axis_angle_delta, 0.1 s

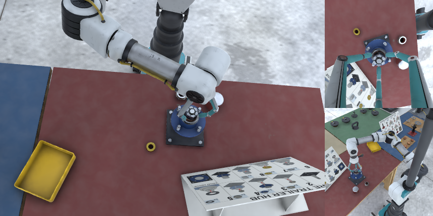R 492 141 155, 0 0 -100, -79 61 0, 51, tips 0 -32 199, 28 15 199, -27 16 199. Base. Camera 942 42 1116, -42 0 -91, -19 98 9

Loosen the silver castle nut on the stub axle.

position: 0.0 0.0 0.0; rotation: 0.00 0.00 -1.00 29.0; gripper: 3.9; thumb: 0.0 0.8 0.0; index: -0.7 -0.4 0.0; middle: 0.7 -0.4 0.0
base: 0.0 0.0 0.0
